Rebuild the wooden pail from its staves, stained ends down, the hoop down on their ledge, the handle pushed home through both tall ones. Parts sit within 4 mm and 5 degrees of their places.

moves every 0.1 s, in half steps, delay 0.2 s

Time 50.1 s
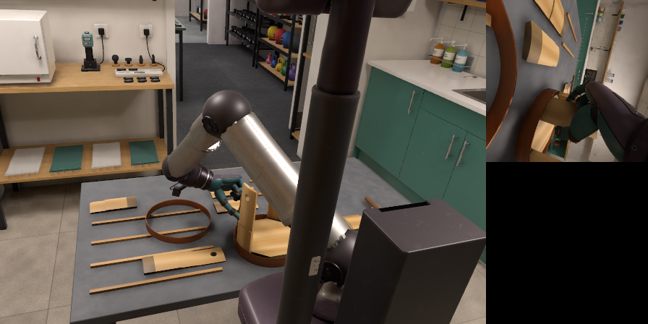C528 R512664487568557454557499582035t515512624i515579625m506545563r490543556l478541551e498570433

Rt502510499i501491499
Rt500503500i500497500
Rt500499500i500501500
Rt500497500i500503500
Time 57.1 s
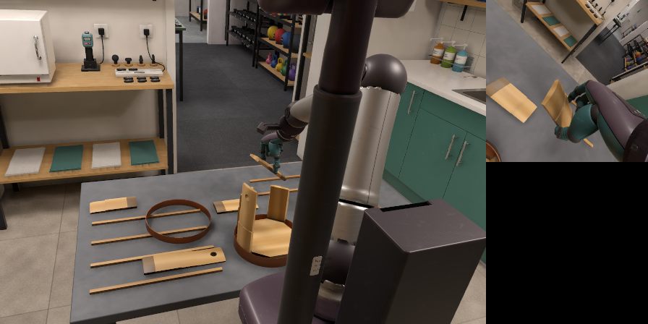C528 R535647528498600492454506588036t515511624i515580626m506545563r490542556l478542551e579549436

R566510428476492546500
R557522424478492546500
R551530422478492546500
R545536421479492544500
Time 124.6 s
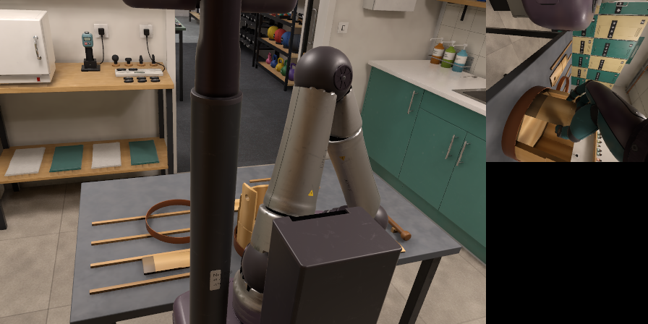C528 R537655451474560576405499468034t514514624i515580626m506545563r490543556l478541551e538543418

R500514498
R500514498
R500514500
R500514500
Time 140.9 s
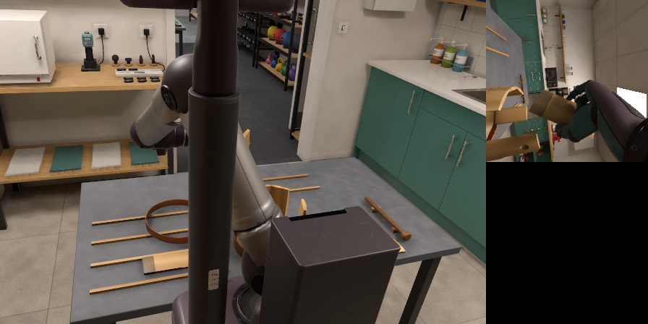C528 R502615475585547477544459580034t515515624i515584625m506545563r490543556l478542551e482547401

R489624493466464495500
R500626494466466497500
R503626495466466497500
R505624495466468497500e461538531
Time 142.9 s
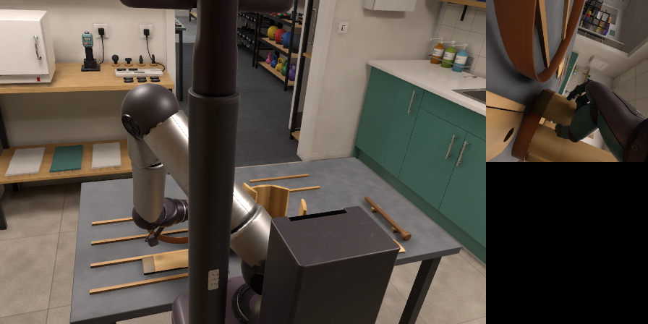C528 R500663474594535499501499600034t515515624i515584625m506545563r490543556l478542551e465562411

R507500498
R509502496
R512504495500500498500
R512506493
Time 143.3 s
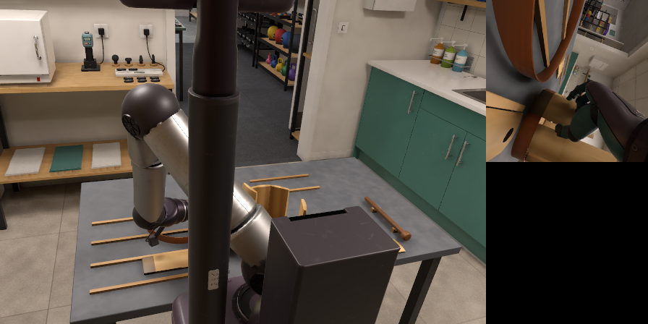C528 R500663474594535499501499600034t515515624i515584625m506545563r490543556l478542551e465562411

R510506494
R507508496498498500500
hold
hold
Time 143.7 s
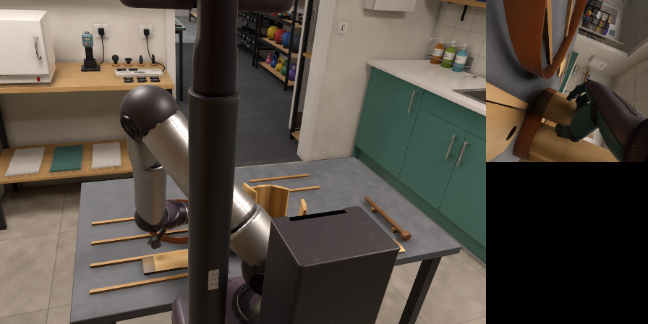C528 R501664473594535499501499600034t515515624i515584625m506545563r490543556l478542551e464563411

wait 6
Rt500509499i501491500
Rt500507499i501493500
Rt500506500i501494500
Rt500505500m500499501r500499501l500500501
R502500499t500504500i500495500m500499502r500499502l500499501
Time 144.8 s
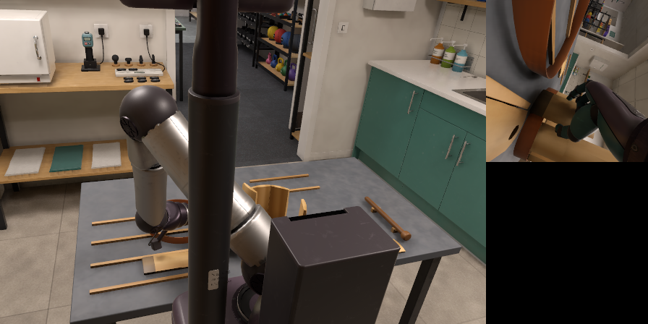C528 R502665473594534500501500600035t515515624i515584625m506545563r490543556l478542551e464563411

Ri500496500m500499503r500499503l501499502
Rl501499502
Rt500504500i500497500m500500502r500500502
Rt500502500i500498500m500500501r499500500
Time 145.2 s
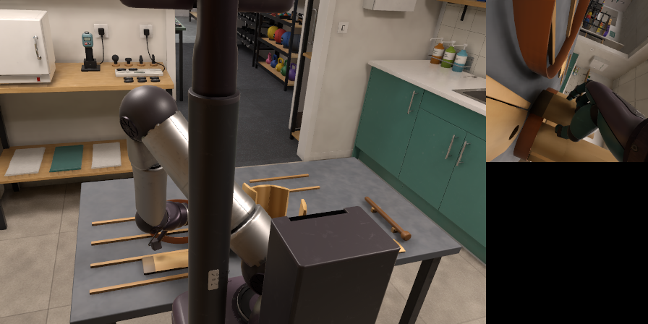C528 R502665473594534500501500600035t515514625i515584625m506544566r490542559l479541553e464563411

Rt501500500i500499500m500500499r500500499l500500499
Rt500498500i500502500
Rt500496500i500504500
Rt500489500i500509500m500500502r500500501l500500501
Ri500506500m500499505r500499504l501498503
Rt500494500i500502500m500500506
Rm500500506r500499505l501498503
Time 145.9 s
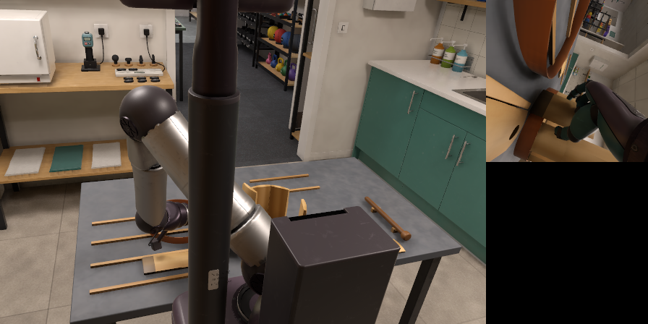C528 R502665473594534499500500600042t514509625i515589625m506544566r490542558l478541553e464563411

Rr500500504l500500502
Ri500499500r500500502l500500502
Rm500500501r500500502
Rt501500500l500500502
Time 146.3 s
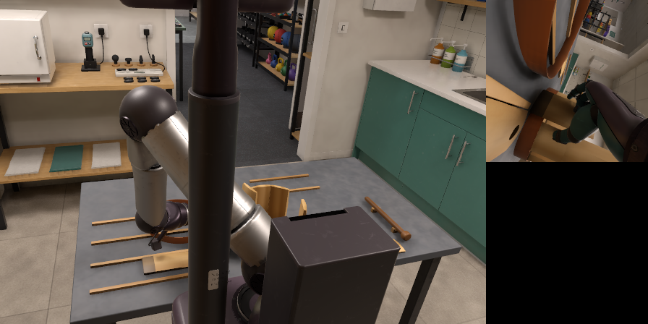C528 R502665473594534499500500600049t514503625i515591625m506544573r490540565l479538557e464563411

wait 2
R502478499
R504458499
R504440499
R502436499
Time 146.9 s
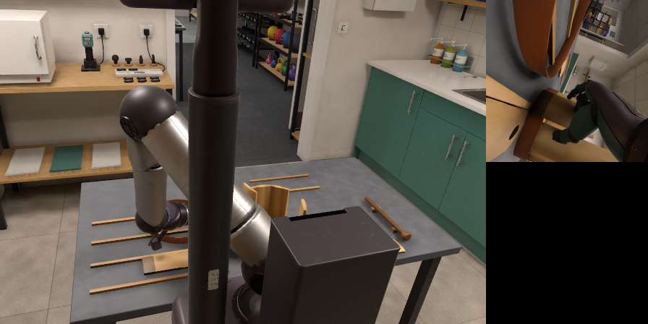C528 R502664473594534499500500600049t515503625i515591625m506544574r490540566l479538559e464562411

R502434499
R502434499
R504434499
R502436499t500504500i500494500
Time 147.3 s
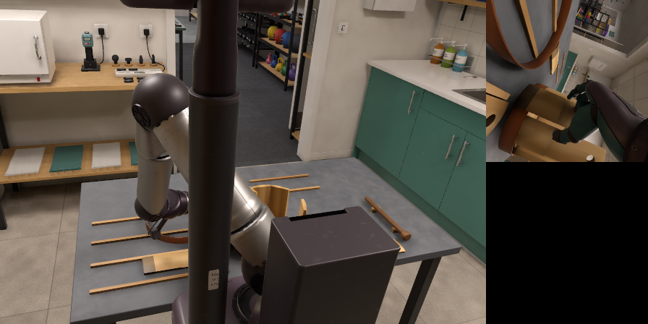C528 R502653473594535500500500600049t515503625i515591625m506544574r490540566l479538559e474554406

R502442500492496506500t500510500i500488500
R500452502484490513500t500510500i500488500
R499466506474486520500t500510500i500488500
R498476510467484523500t500509500i500488500
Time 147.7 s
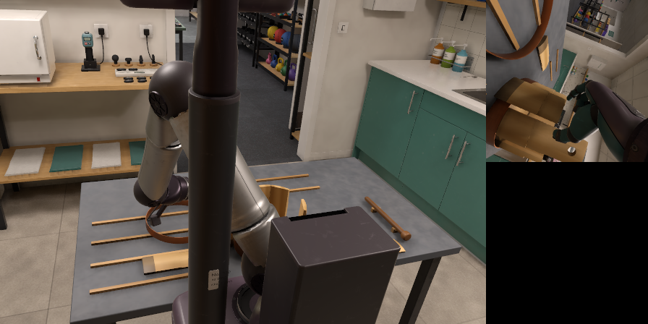C528 R501643473593536500499502600039t515509625i515582625m506544574r490540566l479538559e483547402

R495484511464482526500t500509500i500495500
R495486513464480526500t500509500i500495500
R495488511464480528500t500501499i500495499r500500499l500501500
R497490514466480528500t500501499i500493499m500500498r500500498l500501498
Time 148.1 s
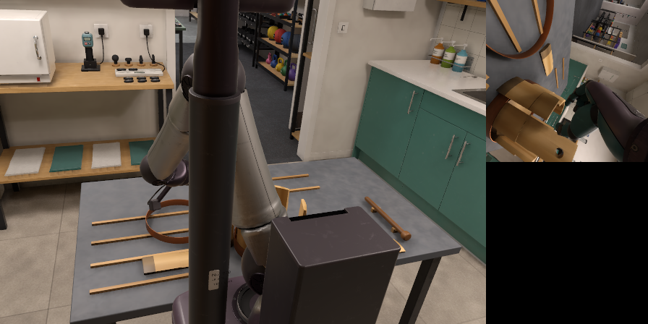C528 R500640475588548500489520597022t515520625i515571625m506544574r490540566l479538559e497541400

R497490514466480528500t500502500i500498500m500500501r499500500l500501500
R496490515466480528500t500505500i500499500m500500499r500500499l501500499
R494490515464480528500t500503500i500502500m500500501r500500501l500500501
R496492515464480526500m500500501
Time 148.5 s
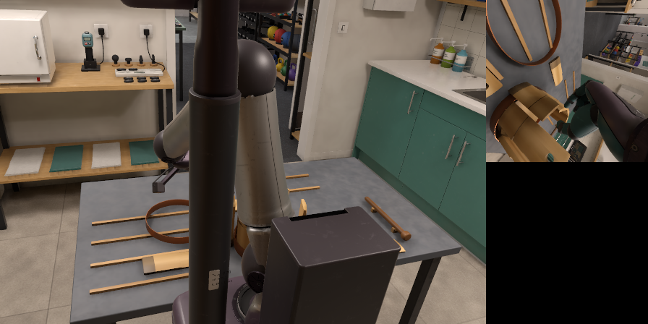C528 R499639477580561499474536590017t515523624i515567625m506543573r490540565l478539559e506538398

R496492515464480526500l500500501
R496494515464480528500
R494494515464480528500
R496494517466480528500
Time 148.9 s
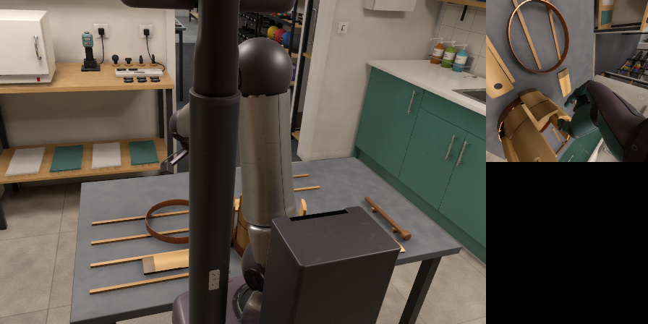C528 R498638479570571493459548577015t515526624i515568625m506543574r490540566l478539559e510538399

R496494517466480528500
R496494515466480528500
R496496515466478528500
R499498512470478529500
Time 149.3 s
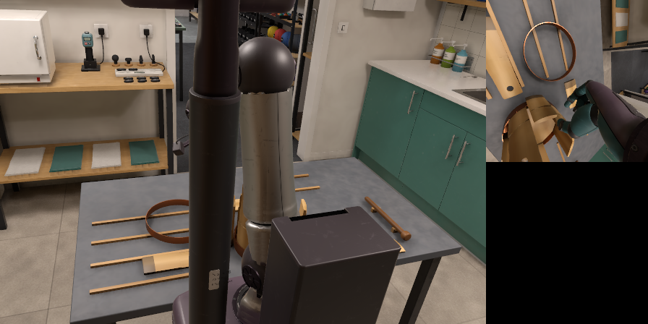C528 R496638482560579485443555561015t515526624i515568625m506543574r490540566l479539559e511538404

R507500504477474533500
R517500492483472535500
R521500483488472538500
R524500477490472539500
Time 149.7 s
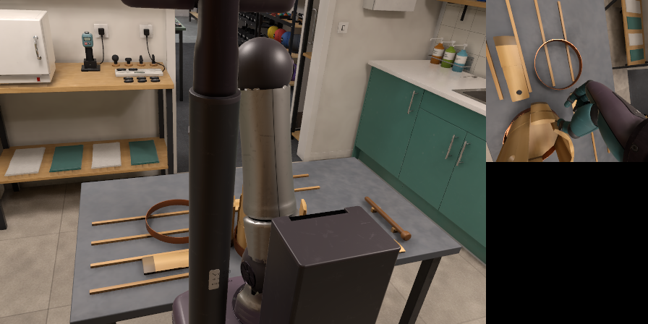C528 R495638483548585479427552544015t515526624i515568625m506543574r490540566l479539559e512539409

R524502479492472539500
R524504479492470539500
R524506479492470539500
R524506479490470539500
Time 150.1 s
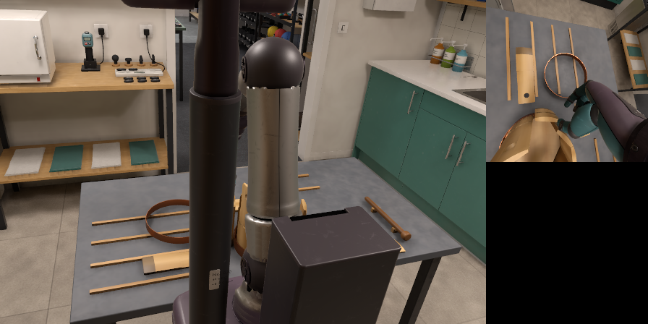C528 R498639480532592480411537528015t515526624i515568625m506543574r490540566l479539559e516539409

R523508481490472539500
R521512481490472539500
R521520481492474537500
R521530481493476533500
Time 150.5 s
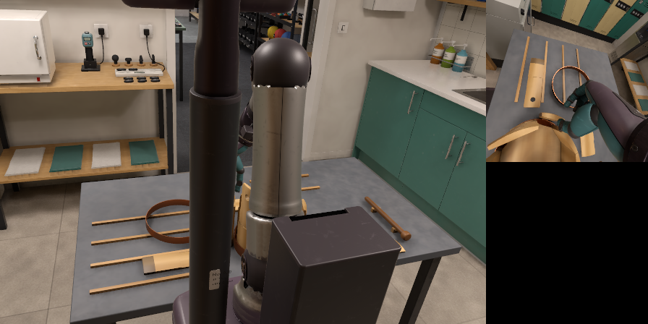C528 R501640477515597479402517510015t515526624i515568625m506543574r490540566l479539559e520540414

R516542486495484521500
R511548490497490512500
R504536493
hold
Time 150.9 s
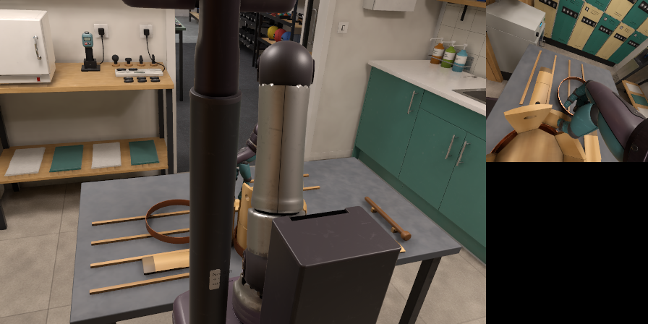C528 R503646475501597477400501498015t515526624i515568625m506543574r490540566l479539559e522543422

hold
hold
R502500500
hold
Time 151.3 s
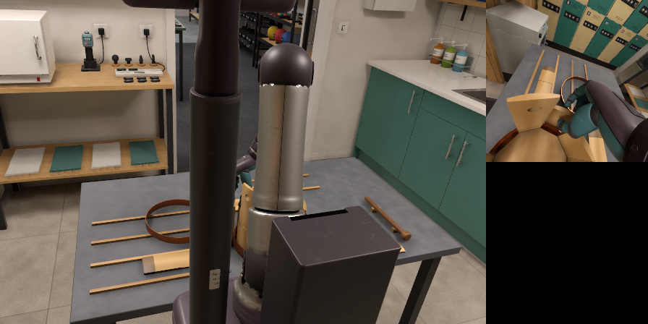C528 R504649474500597476400500497015t515526624i515568625m506543574r490540566l479539559e522544424

Rt500504500i500497500
hold
Rt500504500
Rt500504500i500497500
hold
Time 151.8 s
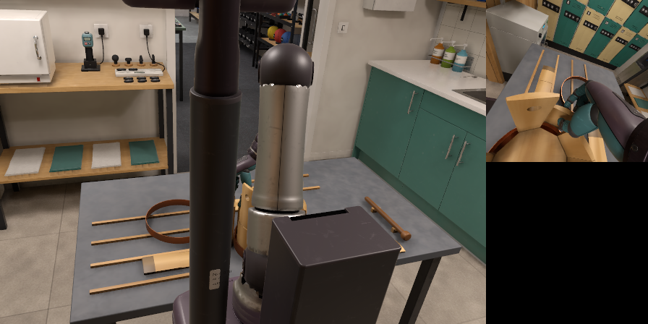C528 R504649474501597476400500497011t515529624i515566625m506543574r490540566l479539559e522544424

Rt500503500i500497500
Rt500503500i500497500
Rt499503500i500497500
Rt499503500i500497500
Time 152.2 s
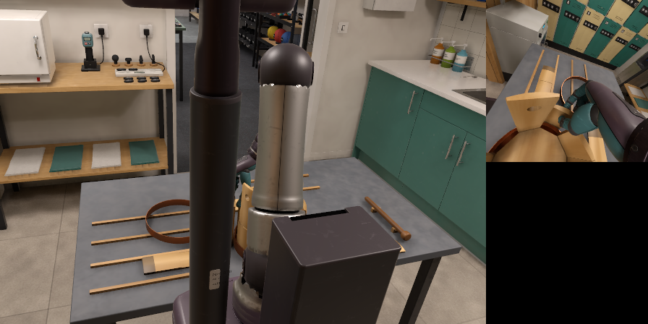C528 R504649474501597476400500497006t516533624i516563625m506543574r490540566l479539559e522544424

Rt499503500i500496500
Rt500504500
Rt500502499i500498499m500500499
Rt501506498i501495498m500500497r500500497l500500498
Rt501505498
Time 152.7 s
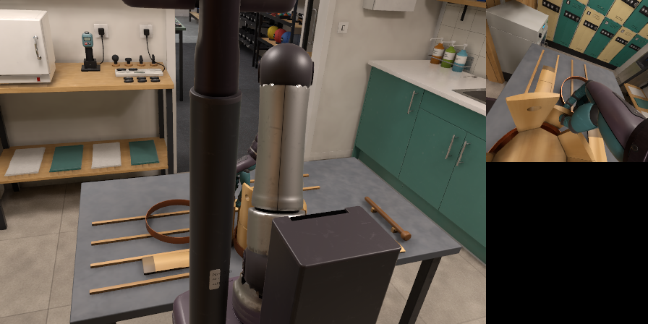C528 R504649474501597476400500497001t515535625i516560626m506543574r490540566l479539559e522544424

Rt501507498i501494498m500500497r500500497l501500497
Rm500500497r500500497
Rm500500497l501501498
Ri501494499m500500497r500500497l500500498
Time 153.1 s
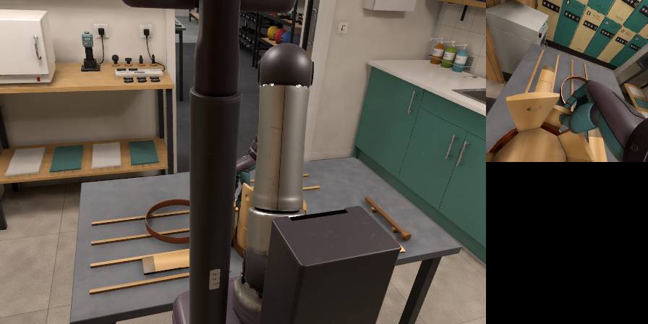C528 R504649474501597476400500497001t515536624i516559625m507544571r490540562l479539556e522544424

hold
Rm500500497r500501498l500501498
hold
hold
